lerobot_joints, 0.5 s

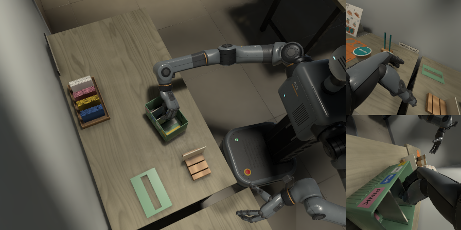R joints 57 37 -30 46 -80 86 59, 680 -135 900, 41 29 -87, -50 87 5, 0, tips 17 39 123, 24 54 124, 6 53 124, -13 49 120. L joints -20 68 44 130 -114 71 -90, 476 332 1041, 54 -51 -67, -62 -78 9, 96, tips 17 13 122, 29 -106 124, 6 -107 125, -18 -107 121. Torso joints 561. Base. Camera 847 392 2158, -15 -38 -91, -97 23 6
{"right_j1.pos": 57.4, "right_j2.pos": 36.8, "right_j3.pos": -29.8, "right_j4.pos": 46.4, "right_j5.pos": -79.6, "right_j6.pos": 85.5, "right_j7.pos": 58.5, "right_grip.pos": 0, "right_thumb_x.pos": 16.7, "right_thumb_y.pos": 39.0, "right_thumb_z.pos": 122.6, "right_index_x.pos": 24.1, "right_index_y.pos": 53.9, "right_index_z.pos": 124.4, "right_middle_x.pos": 5.6, "right_middle_y.pos": 52.9, "right_middle_z.pos": 124.0, "right_ring_x.pos": -12.7, "right_ring_y.pos": 48.5, "right_ring_z.pos": 120.5, "left_j1.pos": -20.4, "left_j2.pos": 67.6, "left_j3.pos": 43.8, "left_j4.pos": 130.3, "left_j5.pos": -113.6, "left_j6.pos": 70.8, "left_j7.pos": -90.2, "left_grip.pos": 100, "left_thumb_x.pos": 16.8, "left_thumb_y.pos": 12.6, "left_thumb_z.pos": 122.0, "left_index_x.pos": 29.1, "left_index_y.pos": -105.9, "left_index_z.pos": 123.5, "left_middle_x.pos": 5.6, "left_middle_y.pos": -106.9, "left_middle_z.pos": 124.6, "left_ring_x.pos": -18.0, "left_ring_y.pos": -107.0, "left_ring_z.pos": 121.0, "t1.pos": 561.3, "forward.pos": 0.0, "left.pos": 0.0, "turn_left.pos": 0.0}

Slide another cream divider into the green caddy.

{"right_j1.pos": 58.5, "right_j2.pos": 37.4, "right_j3.pos": -29.8, "right_j4.pos": 47.1, "right_j5.pos": -79.4, "right_j6.pos": 86.4, "right_j7.pos": 60.1, "right_grip.pos": 4, "right_thumb_x.pos": 16.4, "right_thumb_y.pos": 36.3, "right_thumb_z.pos": 122.6, "right_index_x.pos": 24.2, "right_index_y.pos": 56.5, "right_index_z.pos": 124.2, "right_middle_x.pos": 5.6, "right_middle_y.pos": 55.7, "right_middle_z.pos": 124.1, "right_ring_x.pos": -12.7, "right_ring_y.pos": 51.2, "right_ring_z.pos": 120.6, "left_j1.pos": -20.4, "left_j2.pos": 67.5, "left_j3.pos": 44.0, "left_j4.pos": 130.3, "left_j5.pos": -113.5, "left_j6.pos": 70.9, "left_j7.pos": -90.3, "left_grip.pos": 100, "left_thumb_x.pos": 16.8, "left_thumb_y.pos": 12.6, "left_thumb_z.pos": 122.0, "left_index_x.pos": 29.1, "left_index_y.pos": -105.9, "left_index_z.pos": 123.5, "left_middle_x.pos": 5.6, "left_middle_y.pos": -106.9, "left_middle_z.pos": 124.6, "left_ring_x.pos": -18.0, "left_ring_y.pos": -107.0, "left_ring_z.pos": 121.0, "t1.pos": 561.2, "forward.pos": 0.0, "left.pos": 0.0, "turn_left.pos": 0.0}
